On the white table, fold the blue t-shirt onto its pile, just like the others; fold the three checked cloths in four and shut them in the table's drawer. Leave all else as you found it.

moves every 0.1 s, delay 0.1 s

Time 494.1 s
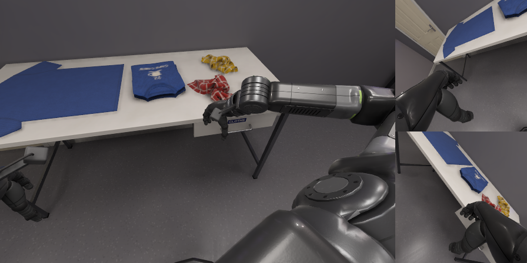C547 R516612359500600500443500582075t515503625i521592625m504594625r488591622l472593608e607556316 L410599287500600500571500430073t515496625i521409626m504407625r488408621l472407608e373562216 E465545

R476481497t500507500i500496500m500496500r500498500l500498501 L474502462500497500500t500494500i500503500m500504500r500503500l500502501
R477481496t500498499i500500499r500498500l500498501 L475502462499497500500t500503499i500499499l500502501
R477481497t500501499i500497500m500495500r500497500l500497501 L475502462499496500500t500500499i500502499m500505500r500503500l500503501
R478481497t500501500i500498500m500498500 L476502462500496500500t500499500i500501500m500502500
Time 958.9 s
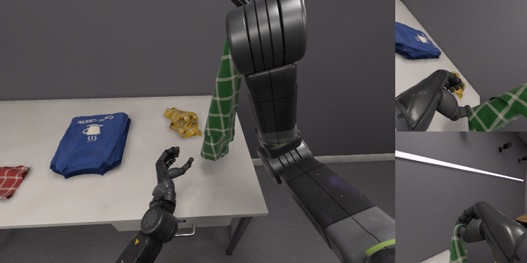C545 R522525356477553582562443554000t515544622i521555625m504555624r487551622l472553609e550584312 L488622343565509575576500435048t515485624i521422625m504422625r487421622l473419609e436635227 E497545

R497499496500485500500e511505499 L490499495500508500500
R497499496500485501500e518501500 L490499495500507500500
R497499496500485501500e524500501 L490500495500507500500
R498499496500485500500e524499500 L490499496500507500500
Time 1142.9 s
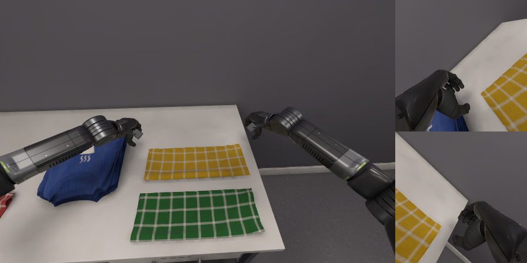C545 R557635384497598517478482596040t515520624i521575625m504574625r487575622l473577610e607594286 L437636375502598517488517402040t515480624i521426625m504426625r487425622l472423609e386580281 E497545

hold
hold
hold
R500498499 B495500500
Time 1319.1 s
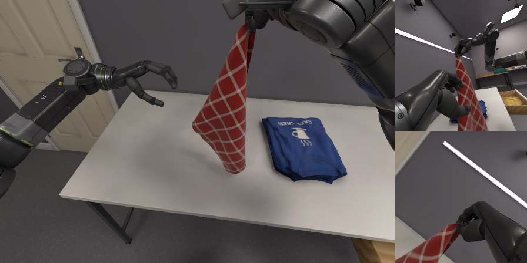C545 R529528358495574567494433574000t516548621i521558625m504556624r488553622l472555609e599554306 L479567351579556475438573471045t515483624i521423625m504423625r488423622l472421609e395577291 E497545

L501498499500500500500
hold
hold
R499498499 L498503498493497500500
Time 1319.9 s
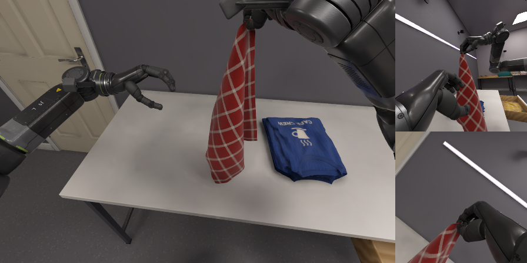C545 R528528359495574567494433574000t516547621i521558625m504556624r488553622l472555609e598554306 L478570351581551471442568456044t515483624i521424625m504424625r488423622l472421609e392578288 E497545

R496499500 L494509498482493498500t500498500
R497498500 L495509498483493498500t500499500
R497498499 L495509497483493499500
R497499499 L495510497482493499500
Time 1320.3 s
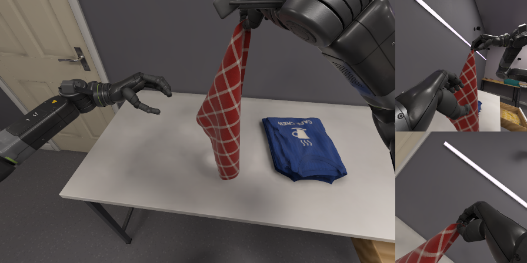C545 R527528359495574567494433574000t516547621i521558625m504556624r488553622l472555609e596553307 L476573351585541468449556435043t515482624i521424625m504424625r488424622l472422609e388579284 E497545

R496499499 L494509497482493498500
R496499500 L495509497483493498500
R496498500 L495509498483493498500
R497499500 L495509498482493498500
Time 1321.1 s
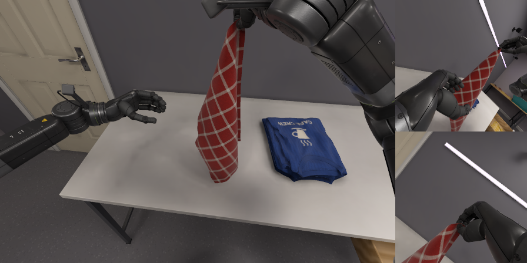C545 R523528360495574567494433574000t516547621i521558625m504556624r488553622l472555609e593553309 L472581349593521470466517407043t515482624i521424625m504424625r488424622l472422609e379575275 E497545

R496499500 L499518496487490499500m500500501r500501500l500501500e493493492
R496499500 L502524495492487499500i500501500m500501500e493500488
R496499501 L506529495497484499500e496512487
R496499501 L509534495500482500500e500526485
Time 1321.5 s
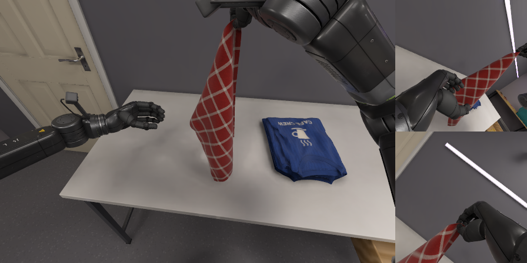C545 R521528361495574567494433574000t516547621i521558625m504556624r488553622l472555609e592553310 L471589349597514481480500402042t515481624i521424625m504424626r488424622l472422609e376572271 E497545

R496499501 L510536495500481501500
R496498500 L510537494500481501500
R495499500 L510537494500481500500
R495499501 L510537495501480500500
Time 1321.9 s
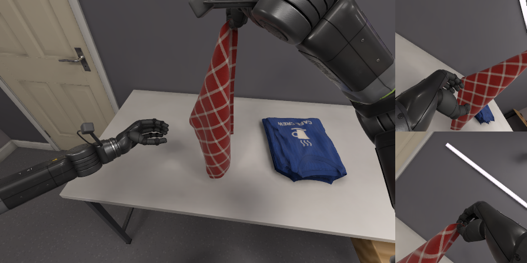C545 R519528362495574567494433574000t516547621i521558625m504556624r488553622l472555609e590552311 L474603348599514506506500400041t515481624i521425625m504425625r488424622l472422609e377587264 E497545

R496499501 L509533496501481500500
L506522497500487500500
L502508498
hold
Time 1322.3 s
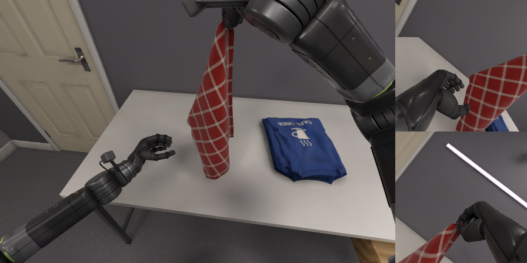C545 R517528362495574567494433574000t516547621i521558625m504556624r488553622l472555609e588552312 L477617348595514529530500404041t515481624i521425625m504425625r488424622l472422609e388610251 E497545

hold
R500499499
hold
hold
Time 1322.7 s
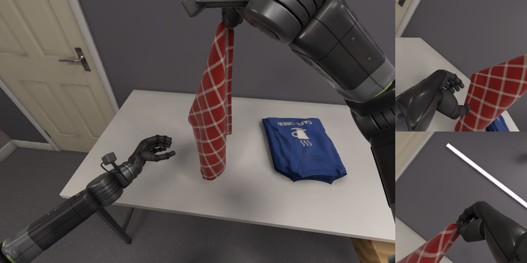C545 R517528362495574567494433574000t516547621i521558625m504556624r488553622l472555609e588552311 L477617348594514530530500405041t515481624i521425625m504425625r488424622l472422609e389610251 E497545

L502498499
hold
hold
hold
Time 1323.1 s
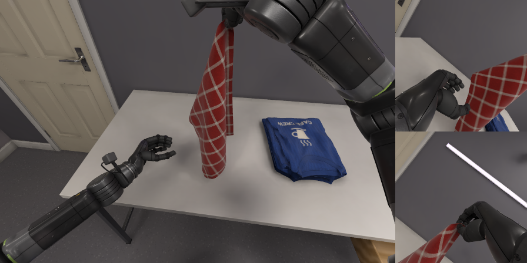C545 R517528363495574567494433574000t516547621i521558625m504556624r488553622l472555609e588552312 L477617348594514530530500405041t515481624i521425625m504425625r488424622l472422609e389611251 E497545

hold
hold
hold
hold
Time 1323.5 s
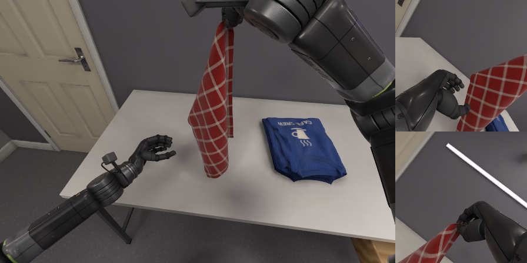C545 R517528363495574567494433574000t516547621i521558625m504556624r488553622l472555609e588552311 L477617348594514530530500405041t515481624i521425625m504425625r488424622l472422609e389611251 E497545

hold
hold
hold
hold
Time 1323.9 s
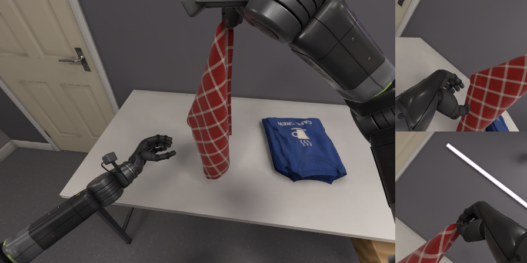C545 R517528363495574567494433574000t516547621i521558625m504556624r488553622l472555609e588552311 L477617348594514530530500405041t515481624i521425625m504425625r488424622l472422609e389610251 E497545

hold
hold
hold
hold
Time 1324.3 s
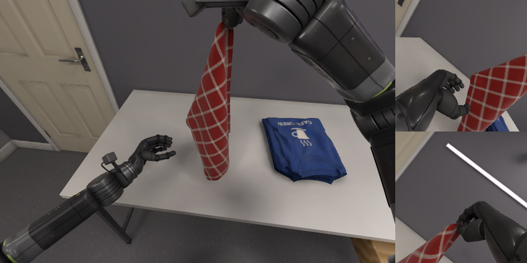C545 R517528363495574567494433574000t516547621i521558625m504556624r488553622l472555609e588552311 L477617348594514530530500405041t515481624i521425625m504425625r488424622l472422609e389610251 E497545

hold
hold
hold
hold
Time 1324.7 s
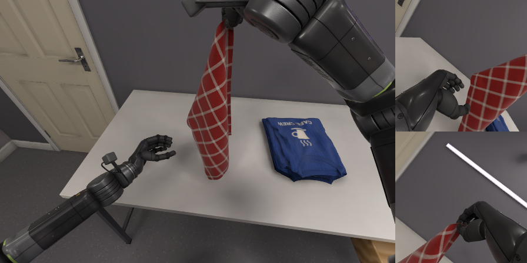C545 R517528363495574567494433574000t516547621i521558625m504556624r488553622l472555609e588552311 L477617348594514530530500405041t515481624i521425625m504425625r488424622l472422609e389610251 E497545

hold
hold
hold
hold
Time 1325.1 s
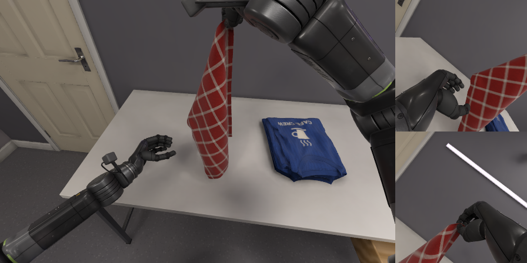C545 R517528363495574567494433574000t516547621i521558625m504556624r488553622l472555609e588552311 L477617348594514530530500405041t515481624i521425625m504425625r488424622l472422609e389610251 E497545

hold
hold
hold
hold
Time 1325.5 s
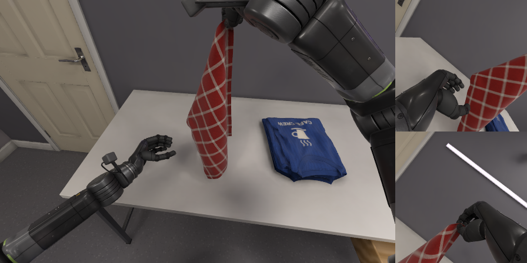C545 R517528363495574567494433574000t516547621i521558625m504556624r488553622l472555609e588552311 L477617348594514530530500405041t515481624i521425625m504425625r488424622l472422609e389610251 E497545

hold
hold
hold
hold
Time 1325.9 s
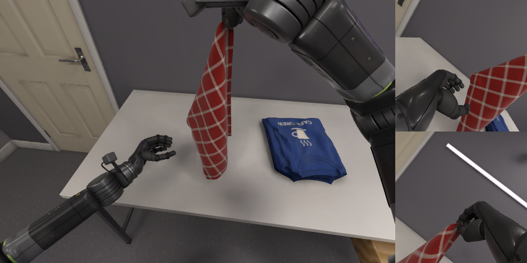C545 R517528363495574567494433574000t516547621i521558625m504556624r488553622l472555609e588552311 L477617348594514530530500405041t515481624i521425625m504425625r488424622l472422609e389610251 E497545

hold
hold
hold
hold
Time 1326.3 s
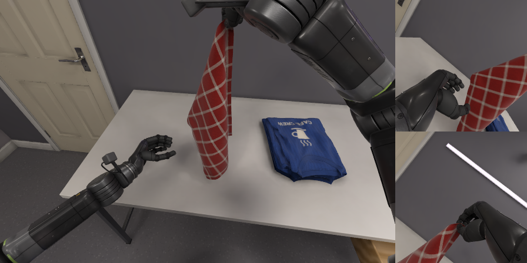C545 R517528363495574567494433574000t516547621i521558625m504556624r488553622l472555609e588552311 L477617348594514530530500405041t515481624i521425625m504425625r488424622l472422609e389610251 E497545

hold
hold
hold
hold
R501499497498493498500
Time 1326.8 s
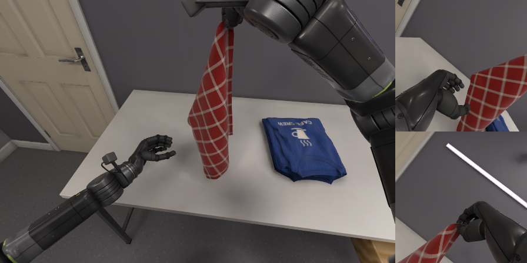C545 R517528363495574567494433574000t516547621i521558625m504556624r488553622l472555609e588552311 L477617348594514530530500405041t515481624i521425625m504425625r488424622l472422609e389610251 E497545

R502499495497485497500e518502492
R504498494497481496500
R504498494497481496500
R503498495497482496500
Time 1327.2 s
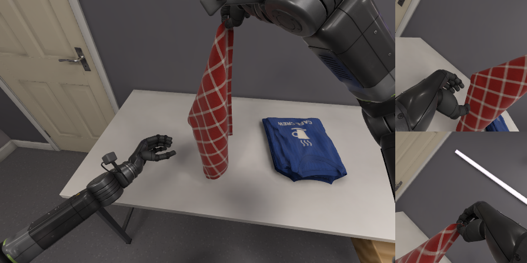C545 R518528361487577563479436574000t516547621i521558625m504556624r488553622l472555609e594553309 L477617348594514530530500405041t515481624i521425625m504425625r488424622l472422609e389610251 E497545

R502498495497482496500
R501498494498482495500
R501499494498482495500
R502499494499482494500
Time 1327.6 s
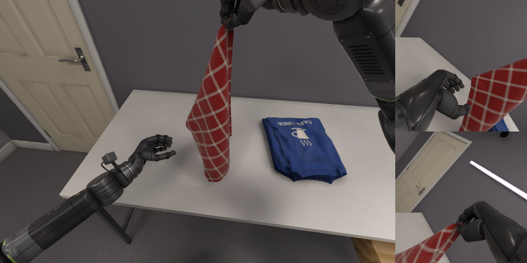C545 R518528359477580555457441568000t516547621i521558625m504556624r488553622l472555609e599554306 L477617348594514530530500405041t515481624i521425625m504425625r488424622l472422609e389610251 E497545

R502499495500482494500
R502498495501482494500
R501498494501482493500
R501498494501482493500
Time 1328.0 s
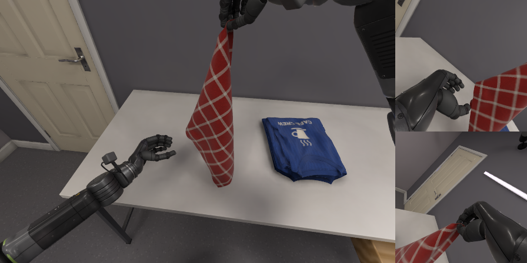C545 R518528357471583548436446555000t516547621i521558625m504556624r488553622l472555609e601555304 L477617348594514530530500405041t515481624i521425625m504425625r488424622l472422609e389610251 E497545

R501498494501482494500
R501499494502482494500
R501499494504482494500
R501499494505482495500
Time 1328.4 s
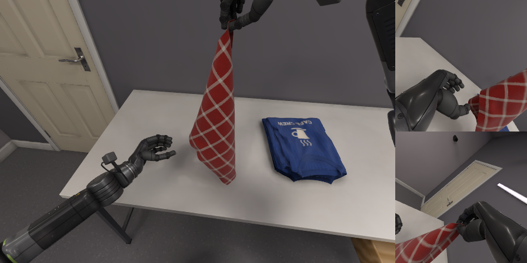C545 R518528355467585542420452535000t516547621i521558625m504556624r488553622l472555609e601555304 L477617348594514530530500405041t515481624i521425625m504425625r488424622l472422609e389610251 E497545

R501499494505482495500
R501499494505482494500
R500499494505483494500
R500499494506483495500
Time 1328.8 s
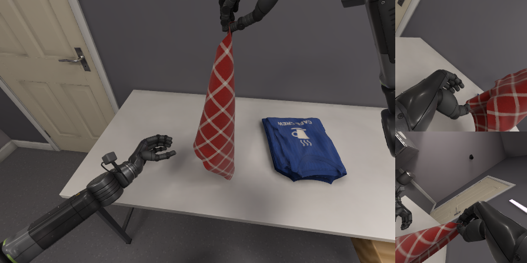C545 R518528353464585539410457510000t516547621i521558625m504556624r488553622l472555609e599556306 L477617348594514530530500405041t515481624i521425625m504425625r488424622l472422609e389610251 E497545

R501499494506483496500
R502499494507483497500
R502499494507482497500
R501499494507482497500
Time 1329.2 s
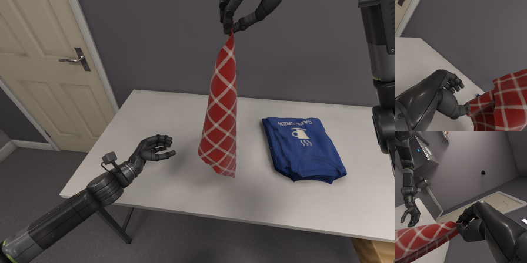C545 R519528351459583537409462484000t516547621i521558625m504556624r488553622l472555609e595556308 L477617348594514530530500405041t515481624i521425625m504425625r488424622l472422609e389610251 E497545

R501499494507483498500
R501499494508483498500e494496503
R502500494508483498500
R502499494508483499500
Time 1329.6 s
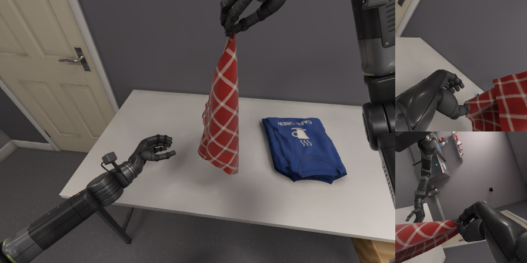C545 R519528349453581535415468459000t516547621i521558625m504556624r488553622l472555609e592555310 L477617348594514530530500405041t515481624i521425625m504425625r488424622l472422609e389610251 E497545

R501500495507483501500
R501499495508483502500
R501500495508482502500
R502500495508483502500
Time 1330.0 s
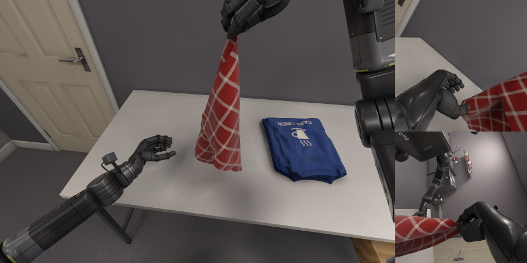C545 R519528347444577532428474436000t516547621i521558625m504556624r488553622l472555609e588555311 L477617348594514530530500405041t515481624i521425625m504425625r488424622l472422609e389611251 E497545

R502499495508483502500
R502499494508483502500
R501499495507484502500e493493503
R501499496504489502500e498494501
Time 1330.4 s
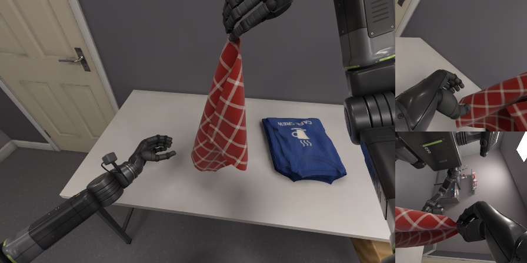C545 R519528345435572525446480418000t516547621i521558625m504556624r488553622l472555609e584555313 L477617348594514530530500405041t515481624i521425625m504425625r488424622l472422609e389611251 E497545

R501499498
hold
hold
hold
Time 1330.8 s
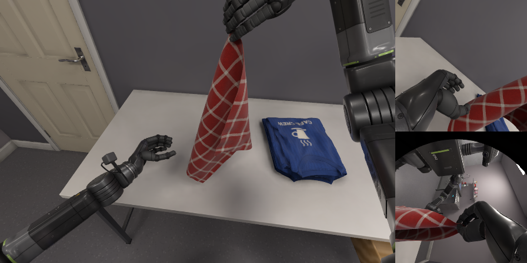C545 R519528345431569521455482412000t516547621i521558625m504556624r488553622l472555609e583553313 L477617348594514530530500405041t515481624i521425625m504425625r488424622l472422609e389610251 E497545

hold
hold
hold
hold
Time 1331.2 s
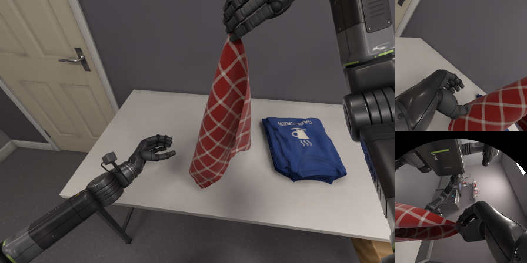C545 R519528345431570521455482413000t516547621i521558625m504556624r488553622l472555609e583553313 L477617348594514530530500405041t515481624i521425625m504425625r488424622l472422609e389610251 E497545

hold
hold
hold
hold
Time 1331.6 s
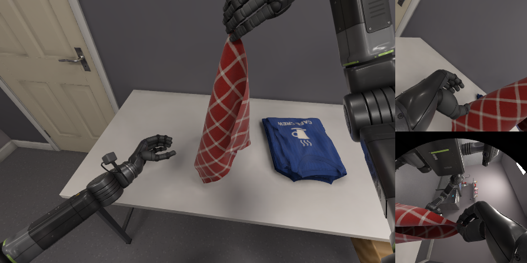C545 R519528345431570521455482413000t516547621i521558625m504556624r488553622l472555609e583553313 L477617348594514530530500405041t515481624i521425625m504425625r488424622l472422609e389610251 E497545

hold
hold
hold
hold
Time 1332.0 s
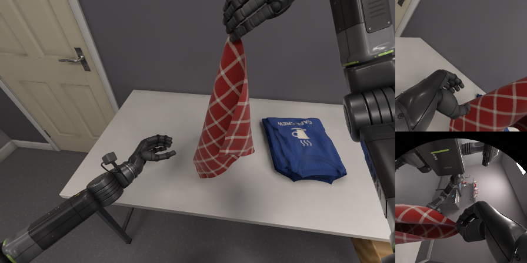C545 R519528345431570521455482413000t516547621i521558625m504556624r488553622l472555609e583553313 L477617348594514530530500405041t515481624i521425625m504425625r488424622l472422609e389610251 E497545

hold
hold
hold
hold
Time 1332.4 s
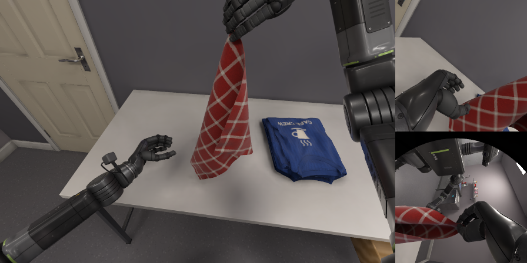C545 R519528345431570521455482413000t516547621i521558625m504556624r488553622l472555609e583553313 L477617348594514530530500405041t515481624i521425625m504425625r488424622l472422609e389610251 E497545

hold
hold
hold
hold
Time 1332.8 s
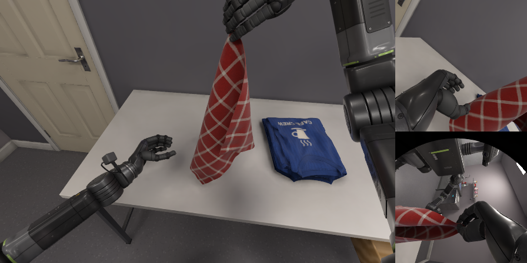C545 R519528345431570521455482413000t516547621i521558625m504556624r488553622l472555609e583553313 L477617348594514530530500405041t515481624i521425625m504425625r488424622l472422609e389610251 E497545

hold
hold
hold
hold
